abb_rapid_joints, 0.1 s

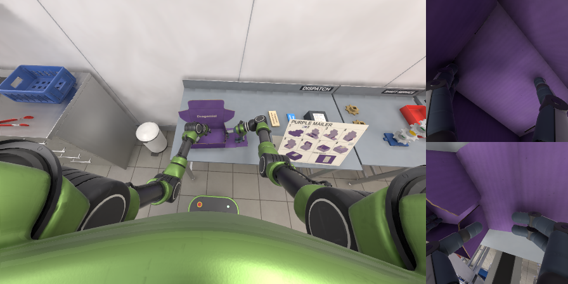R joints 3 26 45 63 -88 80, 560 -97 30, -15 41 -90, -8 -91 -40, 44, tips 0 -31 129, 12 30 131, -12 30 131. L joints -10 8 76 22 -51 134, 569 111 16, 7 9 -99, 70 -71 -1, 126, tips 0 75 145, 12 -74 147, -12 -75 146. Torso joints 731. Base. Camera 94 3 916, 44 3 -90, 7 -100 0
T_ROB_R: MoveAbsJ [3.5,25.9,44.7,63.4,-88.1,80.5], vmax, fine, tool0;
T_ROB_R: g_MoveTo 44.5;
T_ROB_R: Set_thumb [0.0,-31.2,129.0];
T_ROB_R: Set_index [11.5,30.5,130.8];
T_ROB_R: Set_middle [-11.5,30.2,130.7];
T_ROB_L: MoveAbsJ [-10.5,8.5,76.4,22.2,-50.5,134.1], vmax, fine, tool0;
T_ROB_L: g_MoveTo 126.1;
T_ROB_L: Set_thumb [0.0,75.2,144.7];
T_ROB_L: Set_index [11.5,-74.4,146.6];
T_ROB_L: Set_middle [-11.5,-74.7,145.8];
Set_torso [731.0];
Set_base [0.0,0.0,0.0];

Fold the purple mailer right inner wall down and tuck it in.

T_ROB_R: MoveAbsJ [4.0,25.3,46.1,62.1,-91.2,70.2], vmax, fine, tool0;
T_ROB_R: g_MoveTo 44.9;
T_ROB_R: Set_thumb [0.0,-31.2,129.9];
T_ROB_R: Set_index [11.5,29.9,131.0];
T_ROB_R: Set_middle [-11.5,30.0,130.6];
T_ROB_L: MoveAbsJ [-10.3,8.3,75.2,23.0,-49.4,132.8], vmax, fine, tool0;
T_ROB_L: g_MoveTo 117.3;
T_ROB_L: Set_thumb [0.0,69.4,146.8];
T_ROB_L: Set_index [11.5,-75.4,145.9];
T_ROB_L: Set_middle [-11.5,-56.7,151.8];
